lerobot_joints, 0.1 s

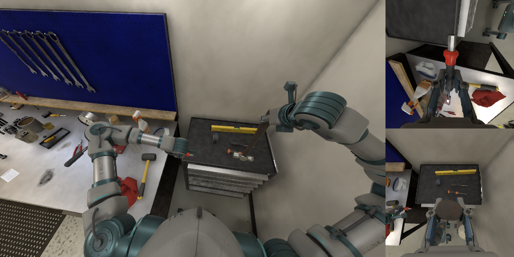R joints 124 54 -78 117 -86 97 61, 449 -223 574, 61 4 -79, 5 -100 -1, 31. L joints 102 37 -107 127 -107 86 3, 425 143 248, 32 16 -93, -94 -1 -33, 18. Torso joints 564. Base. Head 8 50. Camera 70 10 942, 62 9 -78, 15 -99 0
{"right_j1.pos": 124.5, "right_j2.pos": 54.3, "right_j3.pos": -78.0, "right_j4.pos": 116.9, "right_j5.pos": -86.4, "right_j6.pos": 97.1, "right_j7.pos": 60.5, "right_grip.pos": 32, "left_j1.pos": 102.4, "left_j2.pos": 37.3, "left_j3.pos": -106.7, "left_j4.pos": 127.5, "left_j5.pos": -107.2, "left_j6.pos": 86.3, "left_j7.pos": 3.4, "left_grip.pos": 19, "t1.pos": 563.9, "forward.pos": 0.0, "left.pos": 0.0, "turn_left.pos": 0.0, "pan.pos": 8.5, "tilt.pos": 50.4}

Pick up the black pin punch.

{"right_j1.pos": 125.0, "right_j2.pos": 54.5, "right_j3.pos": -77.6, "right_j4.pos": 117.3, "right_j5.pos": -85.8, "right_j6.pos": 97.6, "right_j7.pos": 61.0, "right_grip.pos": 22, "left_j1.pos": 102.6, "left_j2.pos": 37.4, "left_j3.pos": -106.6, "left_j4.pos": 128.4, "left_j5.pos": -107.3, "left_j6.pos": 86.6, "left_j7.pos": 4.1, "left_grip.pos": 1, "t1.pos": 564.1, "forward.pos": 33.5, "left.pos": -1.1, "turn_left.pos": 0.0, "pan.pos": 8.4, "tilt.pos": 50.4}
